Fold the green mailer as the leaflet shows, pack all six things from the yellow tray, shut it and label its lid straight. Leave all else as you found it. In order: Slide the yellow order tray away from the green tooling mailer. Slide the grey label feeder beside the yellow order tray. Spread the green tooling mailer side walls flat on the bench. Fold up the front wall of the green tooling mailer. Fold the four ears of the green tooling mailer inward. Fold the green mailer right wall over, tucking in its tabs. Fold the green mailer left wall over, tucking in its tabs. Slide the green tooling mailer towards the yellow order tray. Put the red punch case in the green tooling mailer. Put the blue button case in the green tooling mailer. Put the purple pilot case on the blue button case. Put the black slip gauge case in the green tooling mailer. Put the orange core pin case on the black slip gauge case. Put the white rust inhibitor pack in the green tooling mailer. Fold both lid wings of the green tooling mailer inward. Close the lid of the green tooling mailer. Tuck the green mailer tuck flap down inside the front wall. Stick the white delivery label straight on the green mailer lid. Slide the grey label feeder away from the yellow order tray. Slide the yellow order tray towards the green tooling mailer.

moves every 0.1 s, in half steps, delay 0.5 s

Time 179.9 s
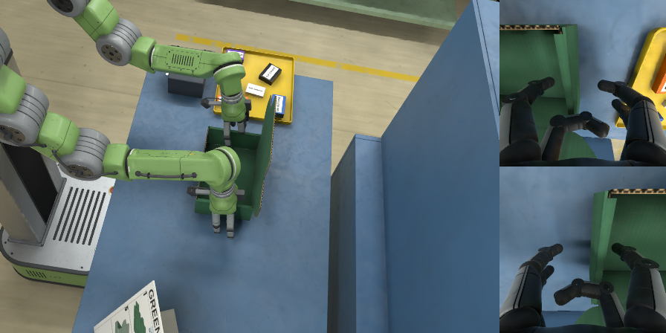C558 R523797390516599498508501600076t519459650i518552649m482477598r482443647e437744399 L530795458522597491513507599063t519528639i518449647m482522598r482557646e444746489

R497504503m500496493 L498496501
R496490501t500499500m500493494 L498482501
R496470501m500492496 L498464501
R498444501t500503499i500500499m500496500 L498444501502502499500
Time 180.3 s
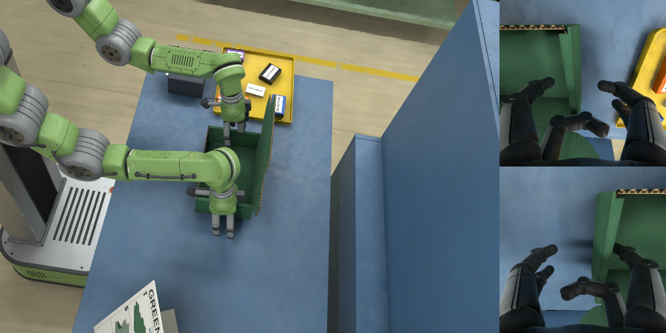C558 R523797390516599498508501600080t519455648i518551649m482482601r482443647e437744399 L530795457522597491513507599063t519528638i518449647m482522598r482557646e444746489

R494432502498494501500t500506498i500500498m500501503 L496434499503506501500
R488438508496476501500t500506498m500504504 L488446496510524505500
R482456515495460504500t500506498 L485470492517540507500
R483478512496460506500t500505498 L484490491518542509500
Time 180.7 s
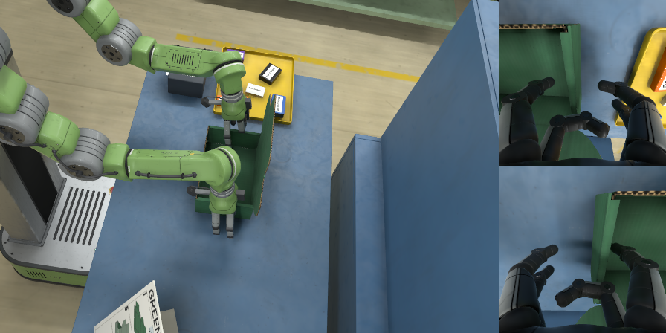C558 R523796390515599498508501600079t519455647i518551649m482477594r482443647e437744399 L530793458522597490513507599063t519528638i518449647m482522598r482557646e444746489

R488490508497470503500t500505498 L487500492515536508500
R491498505499484503500t500504497 L492502496509522503500
Rt500504497 L496500499
Rt500503497
